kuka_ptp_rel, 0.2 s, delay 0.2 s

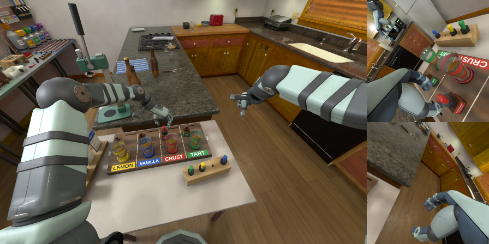R joints 129 16 51 77 52 -10 -26, 637 -131 251, 0 0 -100, 100 1 0, 46, tips 12 10 104, 20 68 106, 6 68 106, -9 34 55. L joints 124 23 4 72 -32 -48 -70, 575 223 146, 0 0 -100, -22 98 0, 37, tips 13 -15 104, 19 -64 105, 6 -64 106, -8 -34 55. Torso joints 747. Base. Camera 135 19 642, 68 16 -71, 22 -98 0

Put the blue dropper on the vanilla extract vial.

R: PTP_REL {A1 0.12, A2 0.14, A3 0.03, A4 0.24, A5 0.02, A6 0.07, A7 0.05}
L: PTP_REL {A1 -0.07, A2 2.70, A3 6.06, A4 1.18, A5 10.30, A6 -0.53, A7 -6.75}
